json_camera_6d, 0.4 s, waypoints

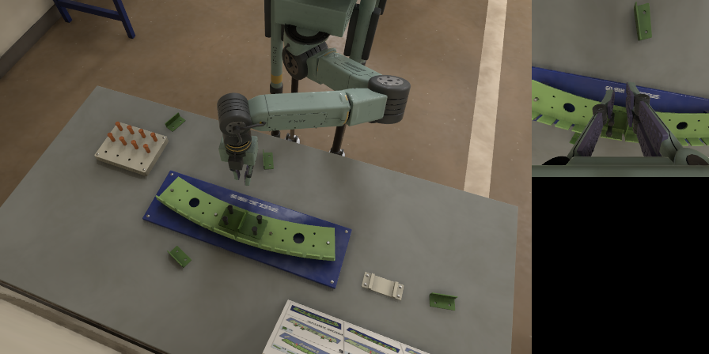R -62 -6 989, 2 51 86, 98 14 -10, 18. Base. Camera 1823, -3 -50 -87
{"arm": {"position": [-0.062, -0.006, 0.989], "rotation": [0.175, -0.851, 0.496, 0.984, 0.141, -0.105], "gripper": 0.018}, "base": [0.000, 0.000, 0.000]}

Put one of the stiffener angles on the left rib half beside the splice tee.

{"arm": {"position": [-0.021, -0.072, 1.040], "rotation": [-0.077, -0.866, 0.494, 0.997, -0.079, 0.016], "gripper": 0.018}, "base": [0.000, 0.000, 0.000]}
